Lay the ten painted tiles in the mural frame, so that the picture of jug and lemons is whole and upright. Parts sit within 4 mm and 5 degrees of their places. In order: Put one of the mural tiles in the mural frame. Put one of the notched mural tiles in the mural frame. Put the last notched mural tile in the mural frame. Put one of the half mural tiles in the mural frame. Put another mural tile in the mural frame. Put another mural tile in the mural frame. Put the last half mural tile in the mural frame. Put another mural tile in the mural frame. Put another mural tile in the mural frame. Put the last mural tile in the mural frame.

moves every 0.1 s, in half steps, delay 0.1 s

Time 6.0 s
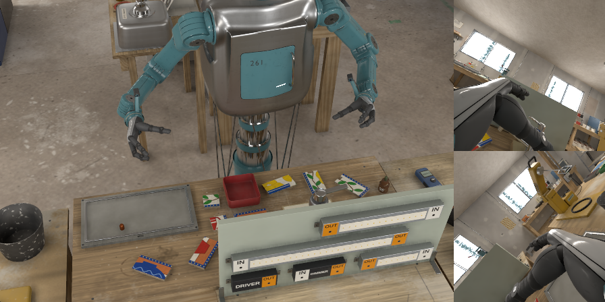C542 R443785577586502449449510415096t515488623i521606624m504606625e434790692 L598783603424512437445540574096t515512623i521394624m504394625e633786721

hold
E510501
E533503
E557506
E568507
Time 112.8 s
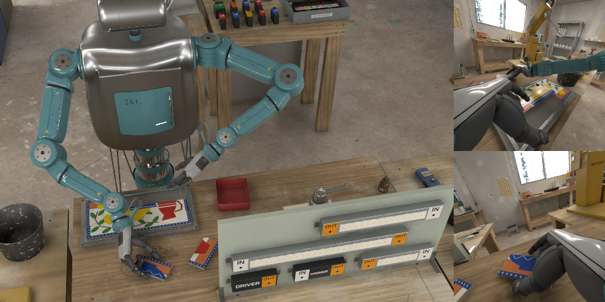C542 R441843503576558469462500407042t515507624i515586626m506543574e355799579 L455825580426565518524500597050t515498624i515409625m506457574e551760627

R500510500t500504500i500496500
Rt500510499i501489499m500500497
R500508500t500518497i501481497
Rt499519497i501480497m500500497
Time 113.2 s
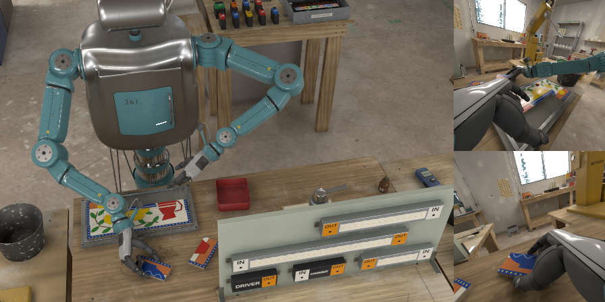C542 R441844502576557469462500407032t517514625i516580626m506543572e356800579 L454825580426565518524500597050t515498624i515409625m506457574e551760627

Rt500521496i502477495m500500497 L500500500
Rt500521496m500500497
Rm500500497
Rm500500497
R500500502
R499490504502498500500i501478496m501500497
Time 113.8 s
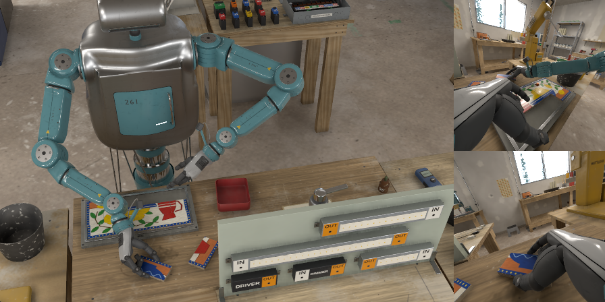C542 R441844502576557469462500407031t517515624i516578625m506544567e356800579 L454825580426565518524500597050t515498624i515409625m506457574e551760627

R497472516502496500500
R490454531502492498500t501522496m500501497
R482452558502486498500e433474499
R476458579504480499500e419472506
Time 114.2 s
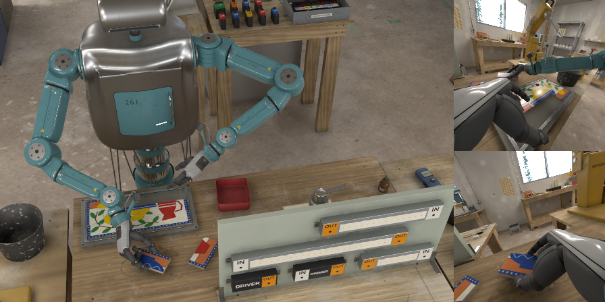C542 R440838507577557473466502406032t515515624i515579625m506544564e351798579 L455825580426565518524500597050t515498624i515409625m506457574e551760627

R471470594507476497500e415476516
R469482602507474497500e418478522
R469492606506474499500e425480528
R469496606506474499500e431480531
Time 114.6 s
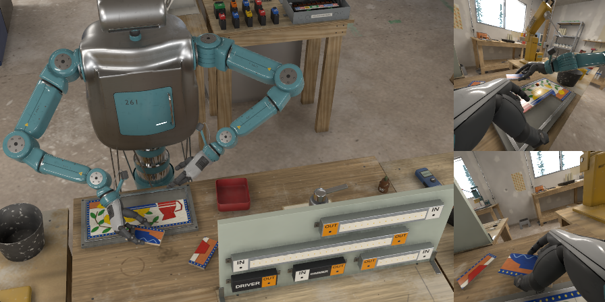C542 R434832528581557488482505402032t515515624i515579625m506545563e334793581 L454825580426565518524500597050t515498624i515409625m506457574e551760627

R469500606508472500500e436478532
R469502606508472500500e440478533
R471502604506474499500e446478534
R471502602506476499500e451478533
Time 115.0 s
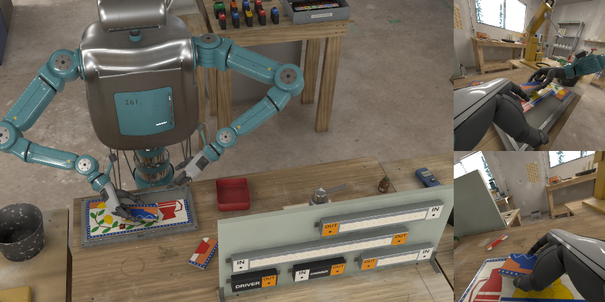C542 R428832548582557504499510400032t515515624i515579625m506545563e320789588 L455825580426565518524500597050t515498624i515409625m506457574e551760627

R473504593506476499500e459478531
R478508579506480499500e468482526
R484514560504484501500
R487520542504488501500
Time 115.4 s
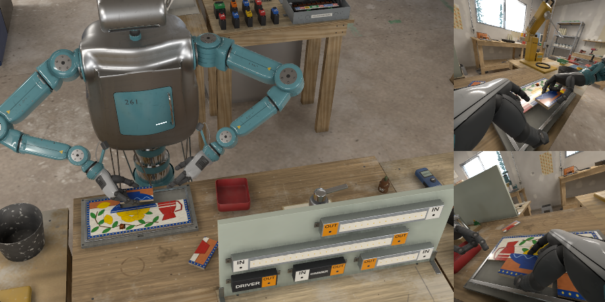C542 R422833570580557521516514402032t515515624i515579625m506545563e312785595 L455825580426565518524500597050t515498624i515409625m506457574e551760627

R494514521
hold
R500500500
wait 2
R500504502
R500510502500500498500
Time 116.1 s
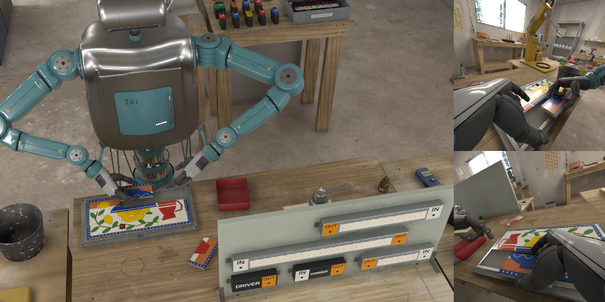C542 R421836574579557525519515403032t515515624i515579625m506545563e310784597 L454825580426565518524500597050t515498624i515409625m506457574e550760627

R500518502
R498522500
R496516499
R494508499
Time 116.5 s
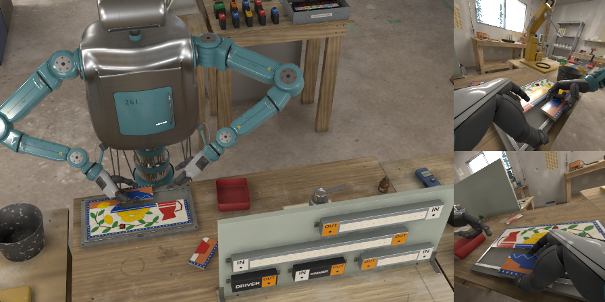C542 R421839574579556525520515403032t515515624i515579625m506545563e310786598 L454825580426565518524500597050t515498624i515409625m506457574e550760627

hold
R498504500
hold
hold
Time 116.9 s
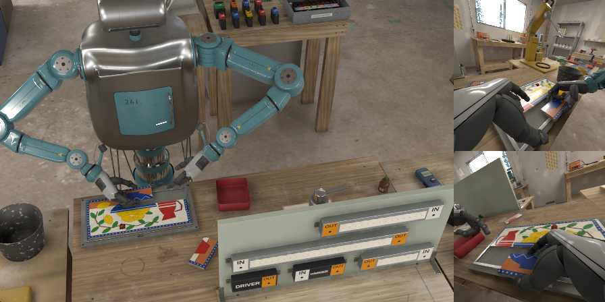C542 R420840574579556525520515403032t515515624i515578625m506545563e310787599 L455825580426565518524500597050t515498624i515409625m506457574e551760627

Rt501517497i501483497
R500502502500500500500t500506500i500494500
R499498504488500500500t500499500i500501500
R499496504474500497500t500499500i500501500
R499492504468500496500t500499500i500502500
